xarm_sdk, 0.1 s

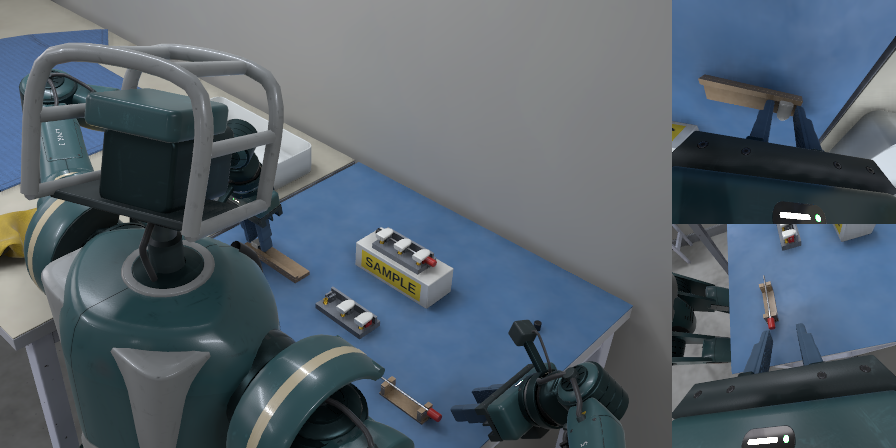R 322 -231 58, 2 74 -67, 100 -1 1, 34. L 378 276 29, 18 0 -98, -2 100 0, 28. Base. Camera -354 -643 903, 57 57 -58, 71 -70 2
right.set_servo_cartesian([322.0, -231.3, 58.5, 179.2, -48.0, 89.9])
right.set_gripper_position(264)
left.set_servo_cartesian([377.7, 275.7, 28.9, 180.0, 10.3, -178.8])
left.set_gripper_position(219)
base.move(0.0, 0.0, 0.0)

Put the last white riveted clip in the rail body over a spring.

right.set_servo_cartesian([322.1, -231.1, 58.1, 179.2, -47.9, 89.9])
left.set_servo_cartesian([377.8, 276.0, 26.7, 180.0, 10.4, -178.8])
left.set_gripper_position(223)
